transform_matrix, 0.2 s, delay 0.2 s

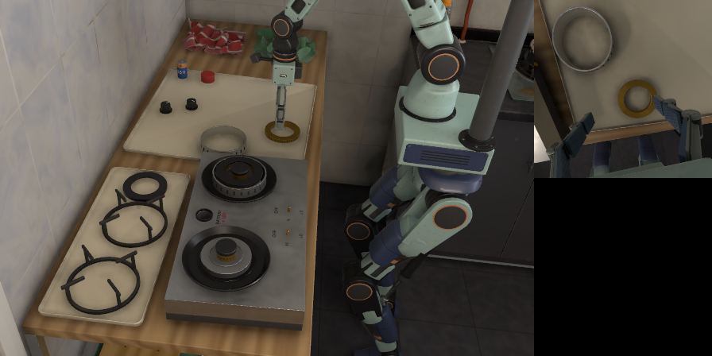R 425 -56 891, 0 1 -100, 10 -99 -1, 120. Base. Camera 302 1352 1785, 8 -78 -62, -99 -14 5
matrix: 0.995 0.103 0.001 0.425 0.103 -0.995 0.011 -0.056 0.002 -0.011 -1.000 0.891; gripper: 0.120
base: 0.000 0.000 0.000

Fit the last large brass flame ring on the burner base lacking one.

matrix: 0.995 0.102 0.002 0.417 0.102 -0.995 0.004 -0.093 0.003 -0.003 -1.000 0.850
